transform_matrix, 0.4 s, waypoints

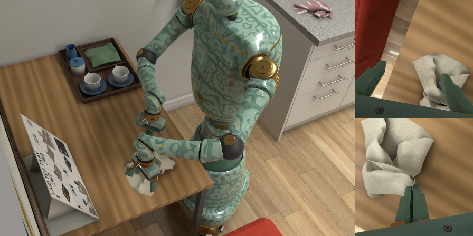R 418 37 867, 20 16 -97, 63 -78 0, 2. L 533 244 916, 1 0 -100, 14 -99 0, 90. Base. Camera 964 1105 2301, -37 -58 -73, -87 48 6
right matrix: 0.749 0.632 0.202 0.418 0.611 -0.775 0.161 0.037 0.258 0.002 -0.966 0.867; gripper: 0.002
left matrix: 0.990 0.143 0.008 0.533 0.143 -0.990 -0.003 0.244 0.007 0.004 -1.000 0.916; gripper: 0.090
base: 0.000 0.000 0.000

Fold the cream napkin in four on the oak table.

right matrix: 0.748 0.631 0.204 0.417 0.611 -0.775 0.158 0.038 0.258 0.006 -0.966 0.868; gripper: 0.005
left matrix: 0.990 0.143 0.011 0.532 0.143 -0.990 -0.006 0.246 0.010 0.007 -1.000 0.916
base: 0.003 -0.005 -0.021
